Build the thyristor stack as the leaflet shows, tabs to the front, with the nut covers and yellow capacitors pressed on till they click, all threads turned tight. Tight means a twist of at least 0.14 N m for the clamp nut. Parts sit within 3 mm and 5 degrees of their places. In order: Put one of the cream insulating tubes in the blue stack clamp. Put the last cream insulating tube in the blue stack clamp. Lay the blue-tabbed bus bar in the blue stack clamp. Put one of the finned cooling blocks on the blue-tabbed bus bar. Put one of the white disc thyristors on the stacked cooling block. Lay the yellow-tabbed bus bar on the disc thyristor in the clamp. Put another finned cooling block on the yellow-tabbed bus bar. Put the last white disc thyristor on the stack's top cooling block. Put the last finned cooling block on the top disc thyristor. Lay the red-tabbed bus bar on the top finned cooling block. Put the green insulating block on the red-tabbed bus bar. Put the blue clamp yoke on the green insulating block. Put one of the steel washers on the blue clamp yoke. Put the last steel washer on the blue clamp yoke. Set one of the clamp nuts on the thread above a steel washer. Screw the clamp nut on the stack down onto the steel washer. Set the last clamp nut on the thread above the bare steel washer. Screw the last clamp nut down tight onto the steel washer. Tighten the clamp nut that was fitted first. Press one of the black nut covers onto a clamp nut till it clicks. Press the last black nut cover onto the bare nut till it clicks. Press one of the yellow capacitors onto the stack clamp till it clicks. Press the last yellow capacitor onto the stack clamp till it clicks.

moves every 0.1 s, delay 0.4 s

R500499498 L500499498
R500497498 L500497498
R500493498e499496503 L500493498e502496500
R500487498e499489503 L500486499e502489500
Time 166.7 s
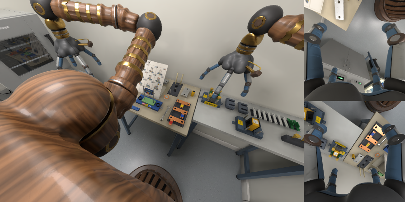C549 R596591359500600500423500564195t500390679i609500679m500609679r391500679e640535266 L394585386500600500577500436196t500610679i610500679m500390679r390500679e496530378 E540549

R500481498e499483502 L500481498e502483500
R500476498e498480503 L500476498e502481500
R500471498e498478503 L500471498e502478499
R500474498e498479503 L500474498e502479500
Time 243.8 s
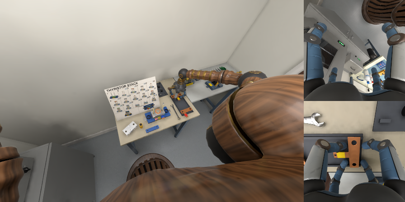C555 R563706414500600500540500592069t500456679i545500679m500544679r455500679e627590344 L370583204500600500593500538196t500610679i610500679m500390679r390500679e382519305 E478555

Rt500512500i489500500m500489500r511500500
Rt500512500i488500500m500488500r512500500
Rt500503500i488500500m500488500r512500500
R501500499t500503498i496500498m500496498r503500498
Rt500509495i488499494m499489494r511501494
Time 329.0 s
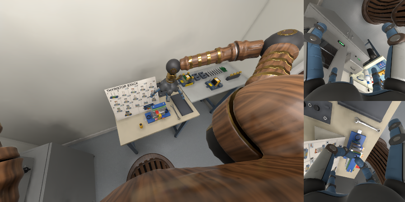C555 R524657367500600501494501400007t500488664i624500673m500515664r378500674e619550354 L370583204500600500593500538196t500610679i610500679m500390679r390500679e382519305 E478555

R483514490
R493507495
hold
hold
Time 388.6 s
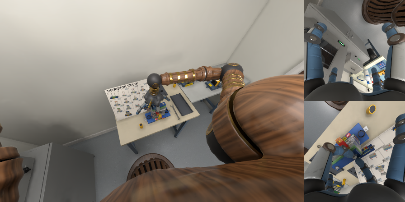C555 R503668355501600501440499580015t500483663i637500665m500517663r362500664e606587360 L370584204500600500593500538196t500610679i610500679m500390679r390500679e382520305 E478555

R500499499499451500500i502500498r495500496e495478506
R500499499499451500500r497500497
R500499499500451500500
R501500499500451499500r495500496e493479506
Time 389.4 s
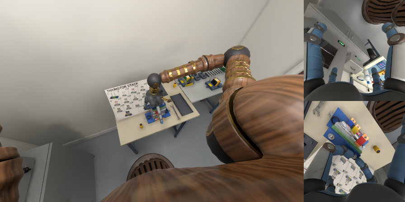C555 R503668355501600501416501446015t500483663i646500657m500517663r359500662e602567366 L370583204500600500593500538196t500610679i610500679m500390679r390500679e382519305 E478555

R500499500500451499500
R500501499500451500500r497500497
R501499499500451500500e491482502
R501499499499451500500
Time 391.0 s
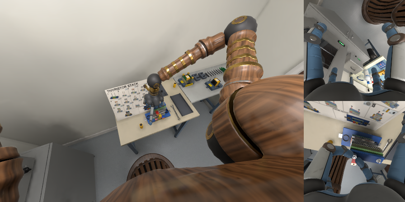C555 R503669355501600501599500484015t500483663i646500657m500517663r354500658e591544369 L370584204500600500593500538196t500610679i610500679m500390679r390500679e382520305 E478555

R500500499500522501500t500505500
R501500499500538501500t500505500m499500500
R501500499500545501500t500502498i499500501m499496497r501500501e506513499
R501501499500547500500t500502497i495500504m499494496r505500504
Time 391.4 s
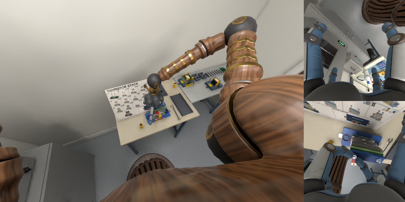C555 R503669355500600500598500481010t500485663i646500657m500515663r354500658e592545369 L370584204500600500593500538196t500610679i610500679m500390679r390500679e382520305 E478555

R501501499500548500500i494500505r507500506
R501500499501547500500t500503498i494500505r507500506
R501500499501547500500i496500504r506500504e505515499
R500500499501547501500i495500504r504500503
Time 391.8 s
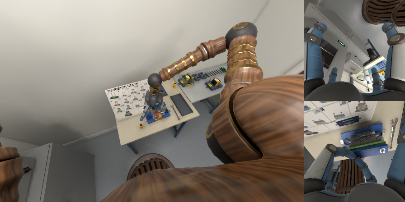C555 R503669355499600500568501426007t500487663i644500659m500514663r356500659e595550368 L370585204500600500593500538196t500610679i610500679m500390679r390500679e382520305 E478555

R500500499500547501500
R500501499500547500500
R500501499500548500500e502518499
R500501499501549500500
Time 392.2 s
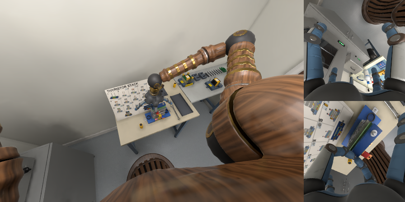C555 R503668355499600502502502400007t500487662i638500664m500514663r364500665e599557367 L370584204500600500593500538196t500610679i610500679m500390679r390500679e382520305 E478555

R500501499501549500500
R500501499501549501500
R500501499500549501500e504522496
R500501499500549501500
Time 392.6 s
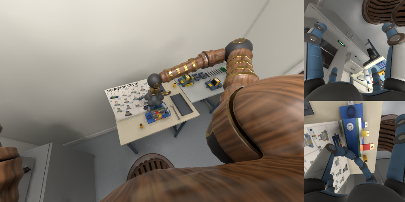C555 R503669355500600502435502424007t500487662i635500666m500514663r364500666e601565366 L370584204500600500593500538196t500610679i610500679m500390679r390500679e382520306 E478555

R500501499500548500500
R500501499500548500500e501523496
R500501499501549500500
R500501499501549500500
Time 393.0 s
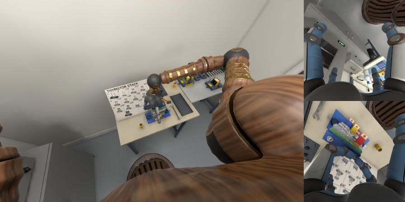C555 R503669355501600502401501489007t500487662i635500666m500514663r364500666e604575364 L370584204500600500593500538196t500610679i610500679m500390679r390500679e382520306 E478555

R500501499501549501500e502524493
R501501499500549501500
R501501499500550500500
R500501499500551500500e499526492
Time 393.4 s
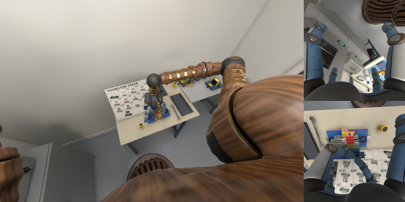C555 R503668355502600502419501559007t500487663i635500666m500514663r364500666e605585362 L370584204500600500593500538196t500610679i610500679m500390679r390500679e382520306 E478555

R500501499501551500500
R501501499501551500500
R501501499501551501500e500529487
R500501499501551501500i499500501m500494496r501500501
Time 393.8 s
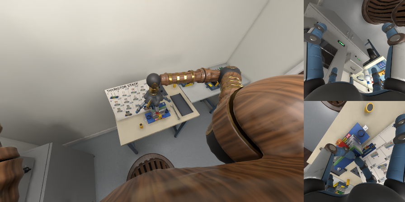C555 R503668355502600500482500598007t500487663i635500666m500514663r364500666e606596358 L370584204500600500593500538196t500610679i610500679m500390679r390500679e382520306 E478555

R500501499501543500500
R501501499500523500500t500504498i498500501r502500501e497512495
Rt500504497i497500502m500493495r502500501
Rt500505497i497500502m499492495r503500502
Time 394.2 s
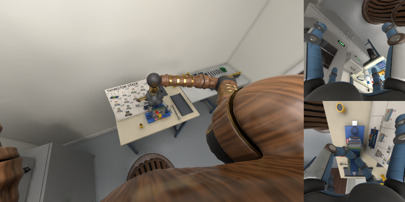C555 R503668355501600500556500583007t500487663i635500666m500514663r364500666e606609352 L370584204500600500593500538196t500610679i610500679m500390679r390500679e382520306 E478555

Ri497500502m499491494r504500502
Rt500503498i499500501m499495497r502500501
R500500499t500501500i501500499m500499500r499500499e500493504
R500500499500492500500t500499500m500501500r497500498e501485508
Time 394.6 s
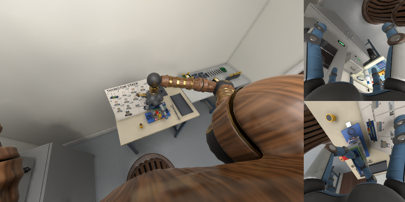C555 R503668355501600499572500569007t500487663i632500668m501514663r367500667e606612351 L370584204500600500593500538196t500610679i610500679m500390679r390500679e382520306 E478555

R501500499500474500500t500498500m500502500
R500500499500458500500t500497500m500503500e501475512
R500499499500452500500
R501499499499452500500t500498500e500473511
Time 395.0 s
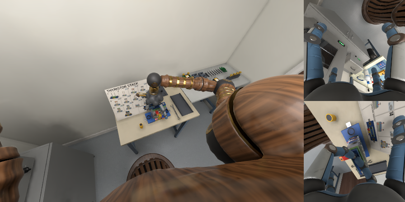C555 R503668355501600500569500572008t500486663i632500668m501514663r368500668e606609353 L370584204500600500593500538196t500610679i610500679m500390679r390500679e382520306 E478555

R501499499499452500500t500499500i503500498r497500498
R501499499499452500500i508500494r492500495
R500499499499452500500i510500493m499500500r491500493e498476509
R500499499499452501500i509500493r492500494
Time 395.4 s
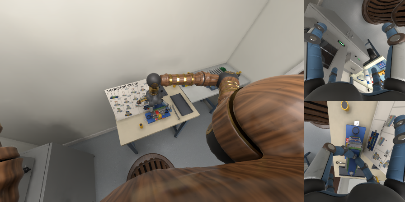C555 R503668355501600500509500600014t500483663i633500668m501517663r367500667e606598357 L370584204500600500593500538196t500610679i610500679m500390679r390500679e382520305 E478555

R500500499499452500500i506500495r496500496
R500499499499452500500e496478508
R501499499499452500500r495500496
R501499499500460500500i501500499r497500497e496480506
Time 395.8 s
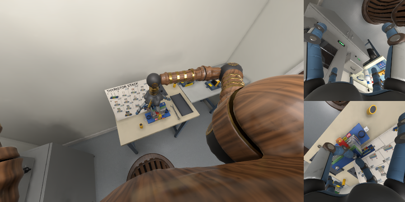C555 R503669355501600500440501580014t500483663i643500661m500517663r359500662e606588361 L370584204500600500593500538196t500610679i610500679m500390679r390500679e382520305 E478555

R500499499500479501500r496500496
Rr498500498
R500500499500500500500
hold
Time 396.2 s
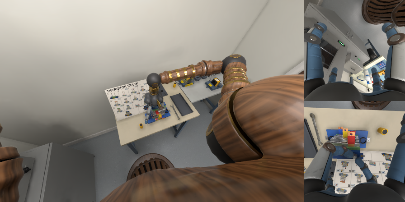C555 R503669355501600500403501523014t500483663i645500658m500517663r356500659e604578363 L370584204500600500593500538196t500610679i610500679m500390679r390500679e382520305 E478555

hold
R501500499500496501500t500504500m500495500
R501500499500492501500t500505500
R501500499500494501500t500505500m500494499
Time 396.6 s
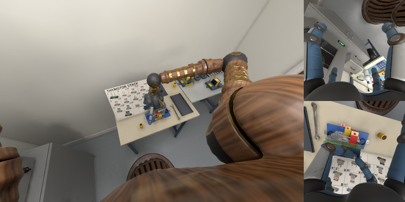C555 R503669355501600500402501518014t500483663i646500658m500517663r354500657e604577364 L370584204500600500593500538196t500610679i610500679m500390679r390500679e382520305 E478555

R500500498500498500500t500503497i499500501m500493495r501500501
Rt500511490i494500505m500480483r506500505
R500500499500502500500t500519482i492500506m501470470r507500506
R501500499500514500500t500521481i492500506m501467466r508500506
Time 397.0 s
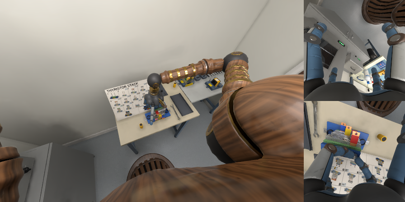C555 R503669355500600500401500510008t500486663i646500658m500514664r354500657e605577363 L370584204500600500593500538196t500610679i610500679m500390679r390500679e382520305 E478555

R501500499501526500500i492500506r508500506
R500500499501532500500t500521481i492500505r508500506
R500500499500533500500i492500505r508500505e501514497
R501500499500534500500i492500505m499467466r508500505
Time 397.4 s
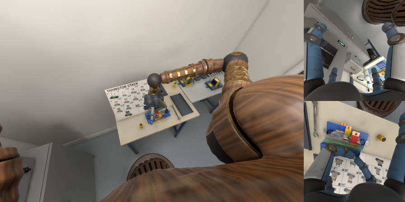C555 R503669355500600500402500519006t500487662i638500663m499513663r360500663e605578363 L370584204500600500593500538196t500610679i610500679m500390679r390500679e382520305 E478555

R501500499501535500500i493500504r508500505
R500500499501536500500i493500504m496466466r508500505
R500500499501536500500i493500504r509500505e499517496
R500500499500536500500
